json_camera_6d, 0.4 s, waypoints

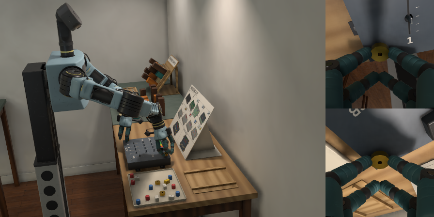R 27 214 1868, 31 93 21, 43 -34 84, 18, tips 19 -17 131, 19 18 131, -19 7 127, -19 -6 127. L -209 158 2061, -16 93 34, -7 34 -94, 18, tips 19 17 131, 19 -17 131, -19 -7 127, -19 6 127. Base. Camera 902, -4 -94 -34
{"right": {"position": [0.027, 0.214, 1.868], "rotation": [-0.848, 0.173, 0.500, 0.426, -0.337, 0.839], "gripper": 0.018, "thumb": [0.019, -0.017, 0.131], "index": [0.019, 0.018, 0.131], "middle": [-0.019, 0.007, 0.127], "ring": [-0.019, -0.006, 0.127]}, "left": {"position": [-0.209, 0.158, 2.061], "rotation": [0.985, 0.172, -0.016, -0.074, 0.337, -0.939], "gripper": 0.018, "thumb": [0.019, 0.017, 0.131], "index": [0.019, -0.017, 0.131], "middle": [-0.019, -0.007, 0.127], "ring": [-0.019, 0.006, 0.127]}, "base": [0.000, 0.000, 0.000]}

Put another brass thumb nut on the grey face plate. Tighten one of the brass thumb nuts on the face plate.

{"right": {"position": [0.022, 0.216, 1.863], "rotation": [-0.579, 0.047, 0.814, 0.780, -0.259, 0.570], "gripper": 0.003, "thumb": [0.019, -0.007, 0.128], "index": [0.019, 0.003, 0.126], "middle": [-0.019, 0.003, 0.126], "ring": [-0.019, -0.003, 0.126]}, "left": {"position": [-0.206, 0.155, 2.068], "rotation": [0.853, 0.322, -0.410, -0.505, 0.309, -0.806], "gripper": 0.003, "thumb": [0.019, 0.006, 0.128], "index": [0.019, -0.004, 0.126], "middle": [-0.019, -0.004, 0.126], "ring": [-0.019, 0.002, 0.126]}, "base": [0.000, 0.000, 0.000]}
